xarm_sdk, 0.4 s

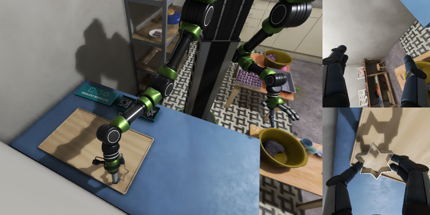R 641 -603 865, 0 0 -100, -100 -6 0, 62, tips 0 -40 145, 12 39 146, -12 39 146. L 422 273 941, 94 14 -32, -31 -5 -95, 126, tips 0 75 145, 12 -74 147, -12 -74 147. Base. Camera 869 -416 1612, -64 3 -77, 2 100 1
right.set_servo_cartesian([641.2, -602.8, 865.3, 180.0, 0.0, -86.5])
right.set_gripper_position(416)
right.move_thumb(0.0, -39.7, 145.3)
right.move_index(11.5, 39.4, 146.4)
right.move_middle(-11.5, 38.8, 146.5)
left.set_servo_cartesian([422.3, 272.8, 940.9, -108.5, 0.1, -81.5])
left.set_gripper_position(850)
left.move_thumb(0.0, 75.2, 145.4)
left.move_index(11.5, -74.1, 146.5)
left.move_middle(-11.5, -74.1, 146.5)
base.move(0.0, 0.0, 0.0)

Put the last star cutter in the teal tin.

right.set_servo_cartesian([545.9, -568.2, 893.0, 179.9, 0.1, -86.0])
right.set_gripper_position(315)
right.move_thumb(0.0, -32.7, 144.4)
right.move_index(11.5, 33.8, 145.7)
right.move_middle(-11.5, 33.3, 146.5)
left.set_servo_cartesian([421.8, 273.0, 941.1, -108.5, 0.0, -81.5])
base.move(-0.1, -0.1, 0.0)
